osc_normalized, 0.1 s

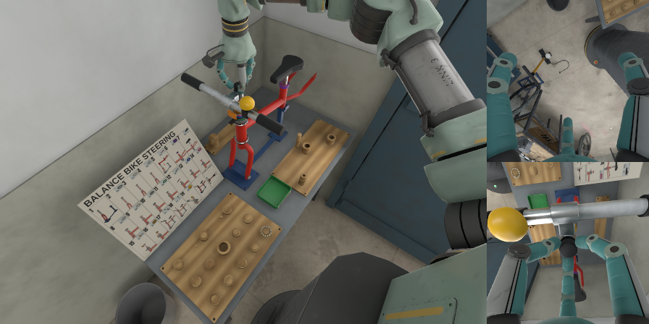R 588 -404 451, 0 0 -100, 76 -64 0, 25, tips 0 -20 147, 19 10 147, -17 11 147. L 408 350 594, 0 0 -100, 0 -100 0, 142, tips 0 82 147, 71 -41 147, -71 -41 147. Base. Camera 246 47 897, 34 -45 -82, -82 -57 -3

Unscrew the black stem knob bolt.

[0.002, 0.000, 0.001, 0.001, 0.002, -0.273, 0.59, 0.000, -0.008, 0.001, 0.000, 0.000, 0.000, 0.000, 0.000, 0.000, 0.000, 0.000, 0.000, 0.000, 0.000, 0.000, -1.00, 0.000, 0.000, 0.000, 0.000, 0.000, 0.000, 0.000, 0.000, 0.000, 0.000, 0.000, 0.000]
